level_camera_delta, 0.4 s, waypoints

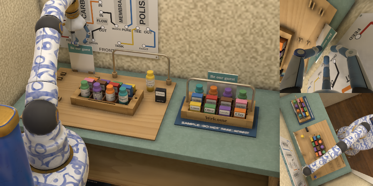R -307 920 1693, 6 98 18, 26 -19 95, 27, tips 0 -21 146, 18 11 146, -19 11 146. Base. Camera 1091, -2 58 81, 100 3 0

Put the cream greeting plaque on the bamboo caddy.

R501548500501500501490t500502500i498499500m501498500
